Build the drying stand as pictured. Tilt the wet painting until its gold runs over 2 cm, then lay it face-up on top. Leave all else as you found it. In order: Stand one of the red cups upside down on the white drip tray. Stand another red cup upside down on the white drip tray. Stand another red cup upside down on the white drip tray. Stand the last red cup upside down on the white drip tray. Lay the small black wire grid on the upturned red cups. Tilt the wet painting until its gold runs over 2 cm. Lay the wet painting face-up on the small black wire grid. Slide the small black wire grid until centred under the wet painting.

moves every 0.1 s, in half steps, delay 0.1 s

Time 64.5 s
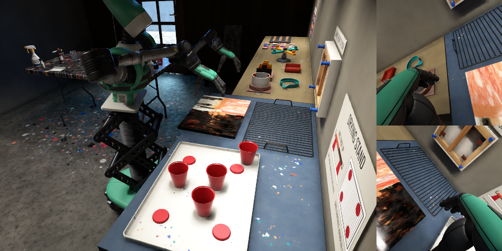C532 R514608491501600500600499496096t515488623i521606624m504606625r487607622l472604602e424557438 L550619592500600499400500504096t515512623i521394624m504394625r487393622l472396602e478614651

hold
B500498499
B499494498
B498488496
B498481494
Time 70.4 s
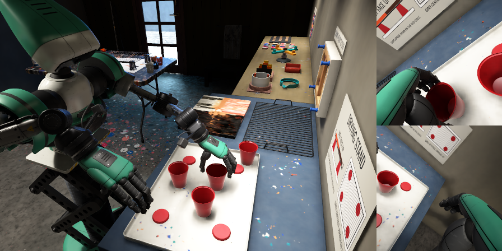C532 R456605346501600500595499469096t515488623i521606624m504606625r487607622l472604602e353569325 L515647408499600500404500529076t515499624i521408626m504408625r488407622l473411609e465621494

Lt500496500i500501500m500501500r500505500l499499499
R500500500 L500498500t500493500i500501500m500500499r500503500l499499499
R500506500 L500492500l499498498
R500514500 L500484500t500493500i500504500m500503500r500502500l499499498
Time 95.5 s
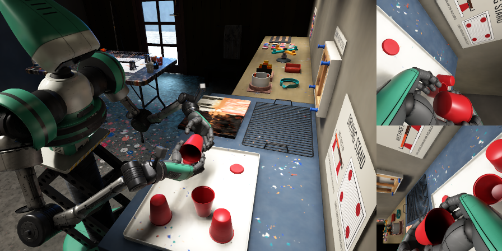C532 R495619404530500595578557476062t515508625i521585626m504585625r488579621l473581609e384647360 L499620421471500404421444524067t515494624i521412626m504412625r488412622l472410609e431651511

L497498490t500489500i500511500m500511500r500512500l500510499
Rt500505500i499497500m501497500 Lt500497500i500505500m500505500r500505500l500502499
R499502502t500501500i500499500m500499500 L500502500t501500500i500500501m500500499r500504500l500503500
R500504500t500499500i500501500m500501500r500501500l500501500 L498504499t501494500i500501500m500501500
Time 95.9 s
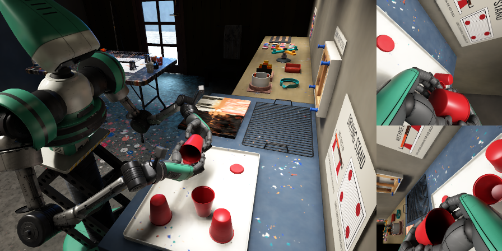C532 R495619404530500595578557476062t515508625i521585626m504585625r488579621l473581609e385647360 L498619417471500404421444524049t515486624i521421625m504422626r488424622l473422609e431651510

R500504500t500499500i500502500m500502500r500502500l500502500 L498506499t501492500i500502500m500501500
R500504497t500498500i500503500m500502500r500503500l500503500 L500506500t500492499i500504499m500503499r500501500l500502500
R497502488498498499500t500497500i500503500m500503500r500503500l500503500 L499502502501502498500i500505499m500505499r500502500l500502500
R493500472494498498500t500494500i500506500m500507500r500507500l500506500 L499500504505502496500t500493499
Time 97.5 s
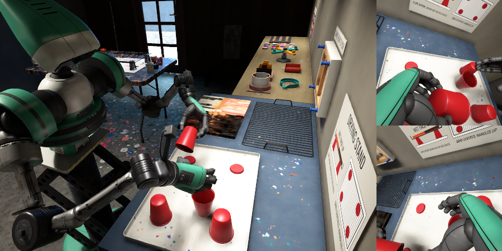C532 R498620386506553585592531474088t515495625i521598626m504598626r488599622l472599605e397630346 L493620436461556427408467523048t515485624i521421625m504422626r488428622l472426609e444639527

R514496485468486493500 L489496534527514478500
R513496487466486494500 L490496533526514479500
R511496489466484494500 L491496526526514479500
R509496492468484493500 L492498517527514478500
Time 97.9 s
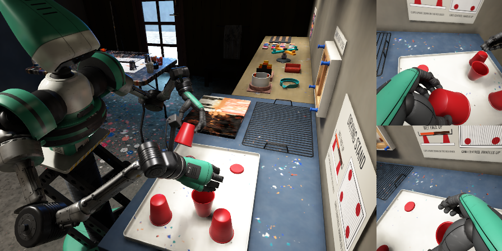C532 R501620383500572569596520479088t515495625i521598626m504598626r488599622l472599605e403624344 L491620444466575444406478528048t515485624i521421625m504422626r488428622l472426609e447633532

R508496496468484493500 L494508508527514478500
R504498498468484493500 L496520502526514479500
R502506504468484493500 L497534498524514478500
R499516504468484493500 L495546496525514477500
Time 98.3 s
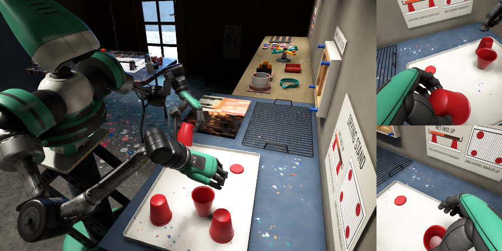C532 R502620381496587549599511487088t515495625i521598626m504598626r488599622l472599605e407619343 L490623447474590464407487534048t515485624i521421625m504422626r488428622l472426609e450628534

R498528506468484493500 L495556496527514478500
R498538506468484493500 L496560495527514478500
R501546506468484493500 L496556495524514478500
R501548506468484493500 L495546496523512480500
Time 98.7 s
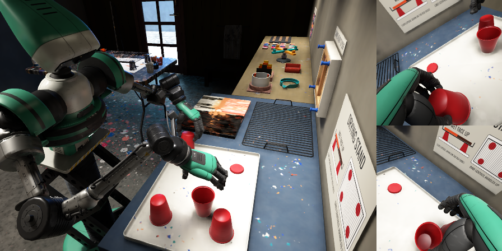C532 R502626381497596526600504498088t515495625i521598626m504598626r488599622l472599605e408618343 L490635447487598485409495542048t515485624i521421625m504422626r488428622l472426609e450628535

R498542506471486495500 L497532498519510485500
R498532503474488495500 L497518498513506490500
R499520502482492497500 L498508499506504495500
R499510502491496498500
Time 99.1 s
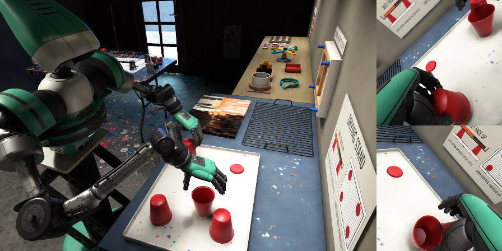C532 R502635381499600504600500508088t515495625i521598626m504598626r488599622l472599605e407619343 L490643446499600499412499548048t515485624i521421625m504422626r488428622l472426609e450628535

hold
hold
Lt499492499m501504499
hold
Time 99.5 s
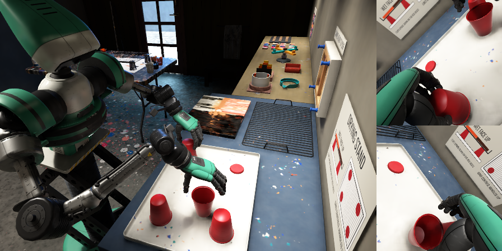C532 R502637381500600500600500510088t515495625i521598626m504598626r488599622l472599605e407619343 L490643446499600500413499549048t515485624i521421625m504422626r488428622l472426609e450628535

R500500500
R499508502 L498502499501500498500
R499518502 L500508497501500496500
R499536502 L498514496501500496500
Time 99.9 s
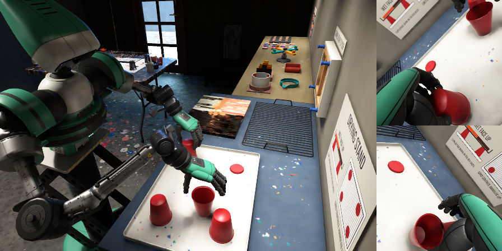C532 R502638381500600500600500509088t515495625i521598626m504598626r488599622l472599605e406619343 L490643446500600501413500548048t514485624i521422625m504422626r488428622l472426609e450628535

R499548502t500502500i500498500m500498500r500497500l500498501 L498518499502500497500t500494500i500503500m500503500
R499542502t500508500i500493500m500492500r500492500l500493503 L498516499t500498500i500501500m500501500
R500524500t500511500i500489500m500488500r500488500l500490504 L500510500t500501500i500499500m500499500r500499500l500499500
R499510502t500510500i500490500m500488500r500488500l500490503 Lt500501500i500499500m500499500r500498500l500498500
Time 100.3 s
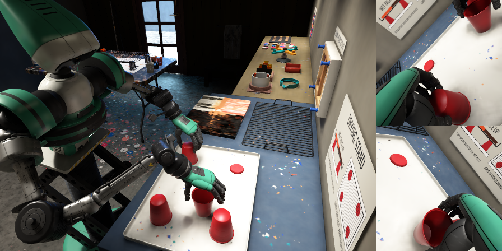C532 R502647381500600500600500509077t515501625i521593626m504593626r488593622l472594607e404622344 L490647446502600502413501549049t514486624i521421625m504422626r488428622l472426609e449629535

Ri500496500m500499500r500496500 Lt500502500i500498500m500498500r500497500l500497500
Rt500504500m500499500r500496500l500496500 Lt500502500i500497500m500497500r500497500l500497500
R500498500t500506500i500498500m500499500 L500498500t500505500i500494500m500494500r500493500l500494500
R500488500t500505500 L500490500t501508500i500493500m500492500r500486500l500486499
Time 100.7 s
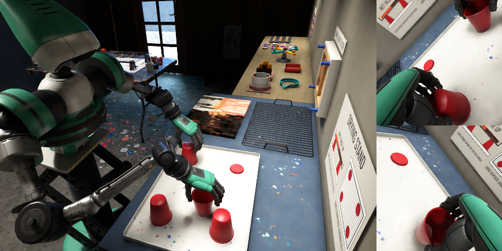C532 R502647381500600500600500509064t515508625i521587626m504587626r488584622l472585609e404623344 L490647446502600502413501549055t514488624i521418625m504419626r488424622l472422609e449629535

R500476500502500501500t500505500i500496500m500497500r500498500l500499500 L499476502t501506500m500494499
R501456498509502502500i500495500r500498500 L499456502496498502500
R500440497516506502500t500506500m500496500l500498500 L500440500494496505500l500499500
R501424496522512504500 L502426501486492512500
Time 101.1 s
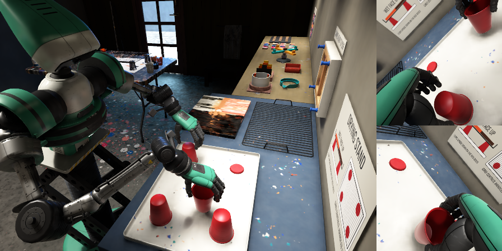C532 R502641381499600504600501508063t515508625i521586626m504586626r488582622l472584609e405622343 L490640446501600500412501548068t515495624i521412625m504412625r488411622l472409608e450628534

R501418496528516506500r500499500 L503418502479490517500
R502422494532516507500e515476497 L504424505476488522500
R499436494535516507500 L504436505475486523500
R499454494535516507500 L504456505473486522500
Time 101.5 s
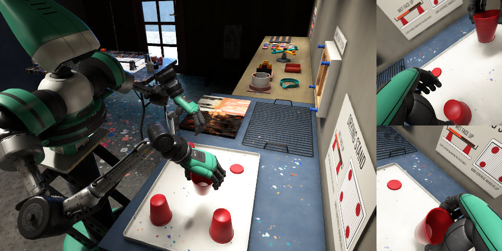C532 R502624381497597526600504498062t515508625i521586626m504585626r488581622l472582609e408617343 L490624446488598484409496541068t515495624i521412625m504412625r488411622l472410609e454626531

R498474496534516508500 L503474502473486522500
R499488502534518508500 L504490501472486524500
R497498508532518507500 L507498498472486524500
R495502514534516506500 L509502492473486522500
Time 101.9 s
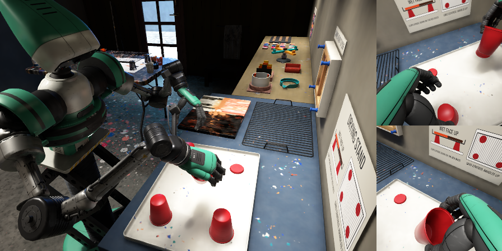C532 R502619382496586550598512487062t515508625i521586626m504585626r488581622l472582609e408618343 L490619446475589462406487533068t515495624i521412625m504412625r488411622l472410609e452629530

R491502518534516506500 L511502486473486522500
R490502520534516508500 L512504484473486522500
R490504523534516508500 L513504483473486522500
R491504526534516506500 L515504481472486524500
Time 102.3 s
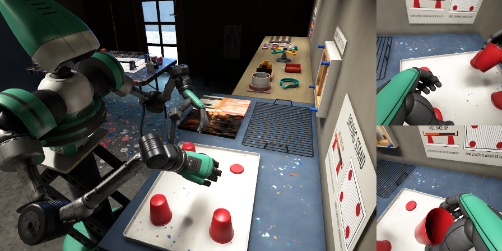C532 R500619387500571571595521479062t515508625i521586626m504585626r488581622l472582609e405623345 L493619442466574442406477527068t515495624i521412625m504412625r488411622l472410609e448634528

R489504524534516506500 L514504478472486524500
R489502524534516508500 L514504478473486522500
R488504526534516508500 L513504480473486522500
R491504526535516507500 L513504480473486522500
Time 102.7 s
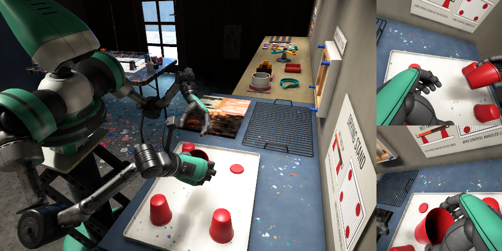C532 R498619393506551586591532474062t515508625i521586626m504585626r488581622l472582609e400630347 L496619437461554425409466523068t515495624i521412625m504412625r488411622l472410609e444640524

R489504527534516506500 L513504480473486522500
R489504527532516507500 L513504480473486522500
R488504526534518508500 L511504479473486522500
R488506526535516507500 L511504479473486522500
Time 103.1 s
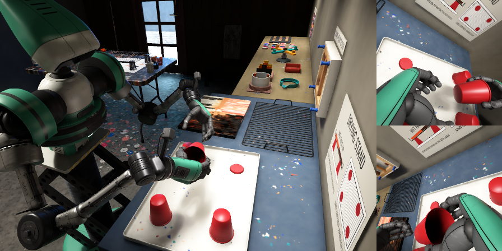C532 R497619399516529595586543473062t515508625i521586626m504585626r488581622l472582609e394637351 L499619432462530413413455522068t515495624i521412625m504412625r488411622l472410609e439645519

R489504524534516506500 L510506480473486522500
R491504521531516506500 L508506483476488522500
R492504517528514506500 L505504486478488519500
R496502509519508505500 L503502492485492513500
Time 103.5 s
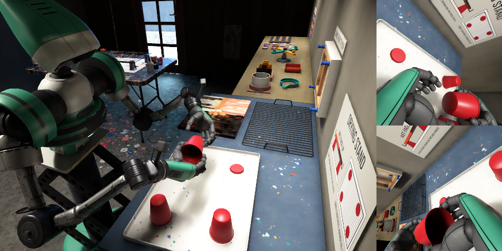C532 R495619404527506596580554474062t515508625i521586626m504585626r488581622l472582609e387644358 L501619428468507406419446524068t515495624i521412625m504412625r488411622l472410609e433650513

R498500506509504502500 L502500497491496508500
R500500503504502501500
hold
hold
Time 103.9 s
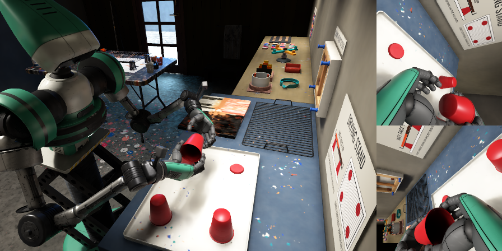C532 R495619405530499595579557476062t515508625i521586626m504585626r488581622l472582609e385647360 L502619427470500405421443525068t515495624i521412625m504412625r488411622l472410609e430651511

hold
Rt501506500i499496500m501497499 L496498492
L492496484
L489496469
L487498457t500497500i500503500m500503500r500502500l500505501
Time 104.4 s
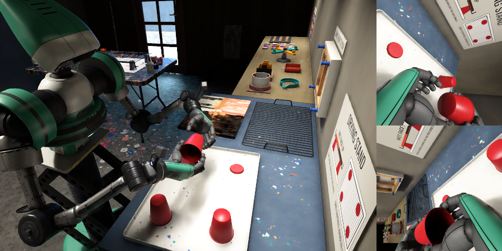C532 R495619405530500596579557476062t516508625i521586626m504585625r488581622l472582609e385647360 L501619425470500405421443525068t515495624i521412625m504412625r488411622l472410609e430651510

R498500499 L488498463t500492500i500509500m500508500r500507500l500510501
L493498477t500488500i500513500m500512500r500511500l500513500
L496498489t500489500i500511500m500512500r500511500
Rt500505500i500497500m500498500 Lt500496500i499500500m500505500r500505499l500503500
